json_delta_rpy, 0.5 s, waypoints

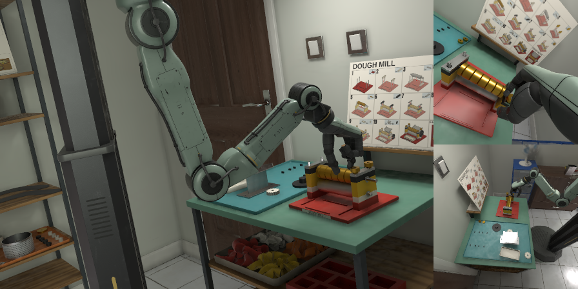R 560 88 911, 0 0 -100, 95 30 0, 18, tips 20 31 148, 20 82 150, 8 52 89, -13 48 80. Base. Camera -2 -1158 1300, 16 97 -20, 97 -19 -16

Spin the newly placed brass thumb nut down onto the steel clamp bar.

{"arm": {"position": {"x": 15.7, "y": -8.4, "z": -0.3}, "rotation": {"roll": 0.1, "pitch": -0.2, "yaw": 1.5}, "thumb": {"thumb_x": 0.5, "thumb_y": 0.0, "thumb_z": 0.0}, "index": {"index_x": -0.5, "index_y": -0.2, "index_z": 0.3}, "middle": {"middle_x": -0.1, "middle_y": 0.0, "middle_z": 0.1}, "ring": {"ring_x": 0.0, "ring_y": 0.0, "ring_z": 0.1}}, "base": {"forward": -0.1, "left": 0.0, "turn_left": 0.0}}
